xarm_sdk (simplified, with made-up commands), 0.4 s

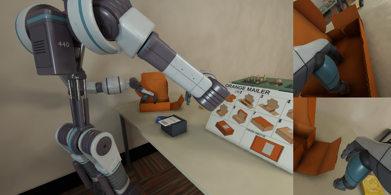R 730 -261 67, -6 18 -98, 95 32 0, 74, tips 21 11 153, 30 105 155, 6 105 155. L 639 50 22, 2 1 -100, -77 64 -1, 76, tips 21 -9 153, 29 -106 154, 6 -104 154. Base. Camera -433 -581 481, 82 50 -29, 50 -86 -9
right.set_servo_cartesian([729.7, -261.1, 66.9, -179.9, -10.9, 108.7])
right.set_gripper_position(529)
right.move_thumb(21.4, 10.7, 153.2)
right.move_index(29.6, 105.3, 154.7)
right.move_middle(6.0, 104.9, 154.6)
left.set_servo_cartesian([639.4, 49.5, 22.4, -179.6, 1.0, -129.8])
left.set_gripper_position(540)
left.move_thumb(20.5, -8.8, 152.7)
left.move_index(28.7, -105.8, 154.3)
left.move_middle(6.2, -103.8, 154.2)
base.move(0.0, 0.0, 0.0)

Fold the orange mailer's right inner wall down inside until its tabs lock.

right.set_servo_cartesian([729.8, -257.8, 48.1, -179.8, -10.9, 108.7])
right.set_gripper_position(528)
right.move_thumb(21.5, 10.5, 153.2)
right.move_index(29.6, 105.8, 154.7)
right.move_middle(6.0, 105.1, 154.7)
left.set_servo_cartesian([635.5, 51.1, 0.5, -180.2, 1.1, -130.2])
left.set_gripper_position(517)
left.move_thumb(21.0, -11.5, 153.6)
left.move_index(29.4, -103.9, 154.0)
left.move_middle(6.0, -104.7, 154.8)
